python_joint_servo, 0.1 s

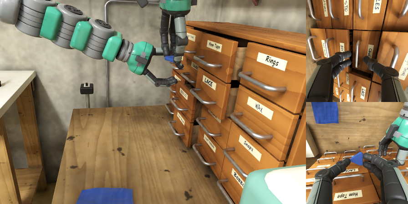R joints -16 13 4 5 -6 37 -46, 695 -108 305, 14 2 -99, 57 81 9, 29, tips 0 -24 145, 12 22 146, -12 22 147. L joints -33 8 26 22 24 1 102, 810 -31 224, 75 -54 -38, 31 -22 92, 28, tips 0 23 145, 12 -22 147, -12 -22 147. Camera 263 -425 404, 70 60 -38, 67 -74 5
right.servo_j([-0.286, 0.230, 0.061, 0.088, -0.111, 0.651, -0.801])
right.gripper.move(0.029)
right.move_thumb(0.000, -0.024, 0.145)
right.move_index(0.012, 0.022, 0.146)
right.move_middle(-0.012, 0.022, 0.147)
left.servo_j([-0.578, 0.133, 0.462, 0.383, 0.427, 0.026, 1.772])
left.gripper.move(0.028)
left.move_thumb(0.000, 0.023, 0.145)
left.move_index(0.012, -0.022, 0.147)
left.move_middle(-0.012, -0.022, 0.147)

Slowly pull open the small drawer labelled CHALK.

right.gripper.move(0.015)
right.move_thumb(0.000, -0.020, 0.144)
right.move_index(0.012, 0.019, 0.146)
right.move_middle(-0.012, 0.019, 0.146)
left.servo_j([-0.590, 0.131, 0.472, 0.384, 0.423, 0.019, 1.765])
left.gripper.move(0.029)
left.move_thumb(0.000, 0.024, 0.145)
